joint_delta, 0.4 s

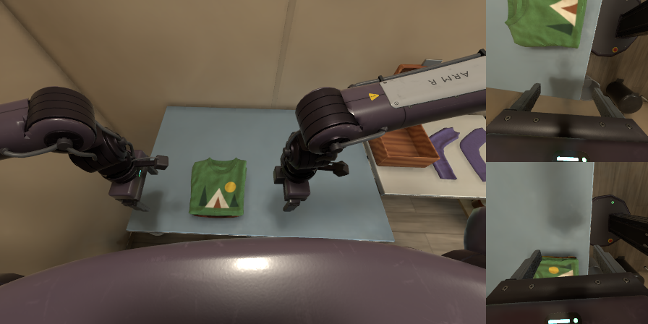R joints 110 39 -115 137 -71 0 97, 319 -129 1021, 4 0 -100, -100 4 -4, 95. L joints 109 68 -115 137 -79 -3 65, 335 245 1023, 5 0 -100, -100 4 -5, 95. Torso joints 823. Base. Camera 122 -2 1517, 50 -2 -86, -5 -100 0

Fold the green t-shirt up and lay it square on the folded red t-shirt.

R549602496499468563402513 L587524463460471573433513 T498 B500500500
